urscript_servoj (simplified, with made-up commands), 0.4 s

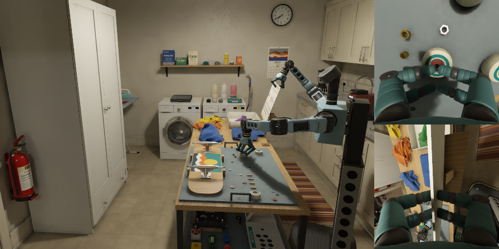R joints 118 67 -70 80 -85 111 -1, 483 -419 410, 42 13 -90, -86 -27 -44, 0, tips 19 -7 107, 19 5 108, -19 6 108, -19 -7 108. L joints 90 40 -100 85 -89 79 -83, 534 201 33, 0 0 -100, -61 -79 0, 2, tips 19 9 109, 19 -10 109, -19 -9 109, -19 9 109. Torso joints 688. Base. Camera 54 1954 738, 45 -85 -26, -88 -47 -1
right: servoj([2.0603, 1.1676, -1.2203, 1.3885, -1.4903, 1.9371, -0.0102])
right: rq_move(255)
right: set_thumb([0.019, -0.007, 0.107])
right: set_index([0.019, 0.005, 0.108])
right: set_middle([-0.019, 0.006, 0.108])
right: set_ring([-0.019, -0.007, 0.108])
left: servoj([1.5658, 0.7034, -1.7527, 1.4788, -1.5569, 1.3812, -1.4556])
left: rq_move(250)
left: set_thumb([0.019, 0.009, 0.109])
left: set_index([0.019, -0.010, 0.109])
left: set_middle([-0.019, -0.009, 0.109])
left: set_ring([-0.019, 0.009, 0.109])
set_torso([0.688])
set_base([0.000, 0.000, 0.0000])

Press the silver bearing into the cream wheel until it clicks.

right: servoj([2.0594, 1.1601, -1.2216, 1.3803, -1.4931, 1.9341, -0.0115])
right: set_thumb([0.019, 0.002, 0.099])
right: set_index([0.019, -0.007, 0.099])
right: set_middle([-0.019, -0.008, 0.097])
right: set_ring([-0.019, 0.010, 0.089])
left: servoj([1.5345, 0.6878, -1.7617, 1.4497, -1.5709, 1.3507, -1.4657])
left: rq_move(255)
left: set_thumb([0.019, 0.005, 0.107])
left: set_index([0.019, -0.005, 0.107])
left: set_middle([-0.019, -0.004, 0.107])
left: set_ring([-0.019, 0.004, 0.107])
